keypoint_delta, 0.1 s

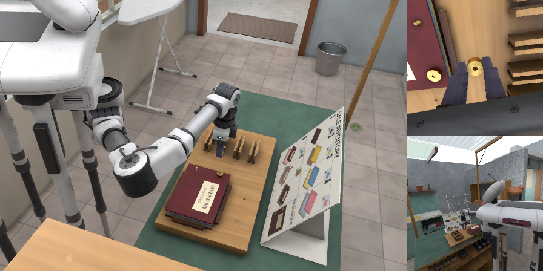R 100 805 869, 0 100 0, 21 0 98, 21. Camera 916, 4 65 76, 100 -6 0

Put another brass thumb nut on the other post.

R463503476516501505481500494
